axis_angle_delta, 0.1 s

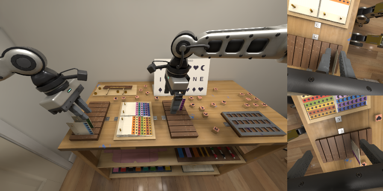R 413 -122 158, 0 1 -100, 100 -1 0, 110. L 362 206 146, 0 -28 -96, -100 1 0, 20. Base. Head -2 40. Camera 125 -3 431, 76 -3 -65, -3 -100 0

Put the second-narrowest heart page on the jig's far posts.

right position: 0.0 0.0 0.0
left position: -0.9 4.7 -0.2; rotation: -1.00 0.04 0.00 5.8
base: 0.0 0.0 0.0
